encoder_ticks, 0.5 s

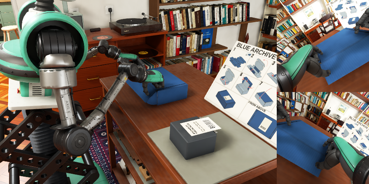R joints 4 19 -19 134 3 -65 28, 470 -93 805, 29 23 -93, 95 7 31, 45, tips 16 6 124, 15 89 125, 6 44 74, -10 40 66, -21 39 60. L joints 4 21 -15 134 12 -63 24, 475 107 805, 27 -25 -93, -94 12 -31, 45, tips 17 -6 124, 15 -89 126, 7 -44 74, -10 -40 66, -21 -39 60. Torso joints 182. Base. Camera -4 -962 1298, 37 81 -46, 91 -42 -2
2094,2261,1830,3578,2087,1309,2369,45,16,6,124,15,89,125,6,44,74,-10,40,66,-21,39,60,2096,2292,1877,3569,2184,1331,2321,45,17,-6,124,15,-89,126,7,-44,74,-10,-40,66,-21,-39,60,182,0,0,2048

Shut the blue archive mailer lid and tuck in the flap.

2096,2261,1828,3567,2092,1311,2367,43,15,6,124,16,85,125,6,44,74,-10,40,66,-21,40,59,2313,2239,1816,3464,2236,1120,2309,45,15,-5,125,15,-88,126,7,-44,74,-10,-40,66,-21,-39,60,181,0,0,2048
